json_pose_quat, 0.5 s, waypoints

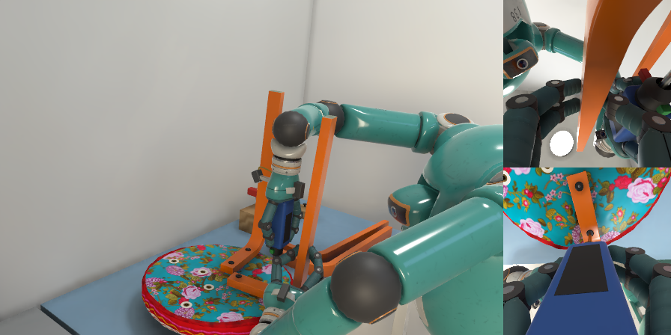R 430 104 229, 3 2 -100, -49 -87 -3, 36, tips 0 -25 145, 12 27 146, -12 29 146. L 366 124 208, -24 -83 49, 96 -27 2, 13, tips 0 18 145, 12 -12 145, -12 -12 145. Base. Camera 364 1020 663, 13 -95 -30, -98 -16 7
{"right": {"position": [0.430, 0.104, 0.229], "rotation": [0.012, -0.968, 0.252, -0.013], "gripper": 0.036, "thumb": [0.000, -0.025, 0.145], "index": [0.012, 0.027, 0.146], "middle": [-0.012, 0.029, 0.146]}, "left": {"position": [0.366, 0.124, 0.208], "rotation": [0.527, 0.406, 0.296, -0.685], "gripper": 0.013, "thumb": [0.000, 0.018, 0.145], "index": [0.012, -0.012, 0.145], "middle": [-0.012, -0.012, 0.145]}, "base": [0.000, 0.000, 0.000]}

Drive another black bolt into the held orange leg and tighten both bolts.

{"right": {"position": [0.430, 0.101, 0.227], "rotation": [0.011, -0.976, 0.218, -0.004], "gripper": 0.020, "thumb": [0.000, 0.004, 0.132], "index": [0.012, 0.004, 0.139], "middle": [-0.012, 0.004, 0.139]}, "left": {"position": [0.367, 0.120, 0.210], "rotation": [0.527, 0.405, 0.295, -0.687], "gripper": 0.000, "thumb": [0.000, -0.008, 0.132], "index": [0.012, 0.009, 0.136], "middle": [-0.012, 0.012, 0.132]}}
